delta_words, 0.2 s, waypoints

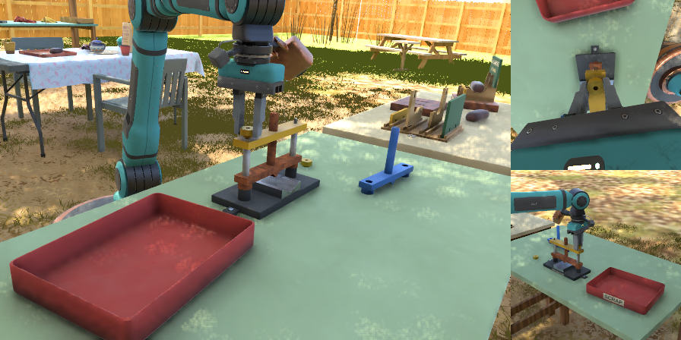R -1 214 798, 0 100 0, -90 0 44, 27. Base. Camera 372, 2 35 94, 100 -6 0

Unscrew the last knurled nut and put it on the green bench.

R up 1 ccw 29 close 27 B500500500
